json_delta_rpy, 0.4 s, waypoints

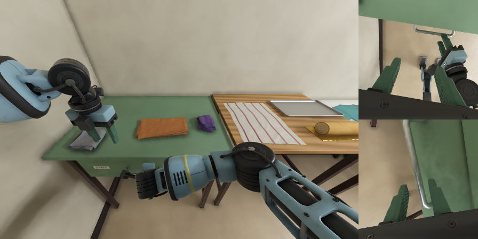R 481 151 766, 52 25 -82, 84 0 54, 32. L 479 249 1022, 0 0 -100, -8 -100 0, 56. Base. Head 0 38. Camera 200 0 1323, 79 0 -62, 0 -100 0

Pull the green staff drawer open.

{"right": {"position": {"x": 20.2, "y": 8.9, "z": -26.9}, "rotation": {"roll": 0.1, "pitch": -0.1, "yaw": 0.0}}, "left": {"position": {"x": 0.3, "y": 0.1, "z": -0.1}, "rotation": {"roll": 0.2, "pitch": 0.2, "yaw": -0.2}}, "base": {"forward": 0.7, "left": -0.1, "turn_left": 0.0}}
